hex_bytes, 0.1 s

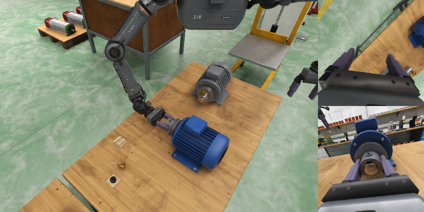R 60 834 677, 79 0 -61, -61 0 -79, 55. L 650 640 695, -14 98 -13, -99 -13 4, 94. Base. Camera 924, 0 72 70, 100 0 0

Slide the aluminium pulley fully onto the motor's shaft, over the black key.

7FA8007FF7FE7F5801414800800800800800800000800800800
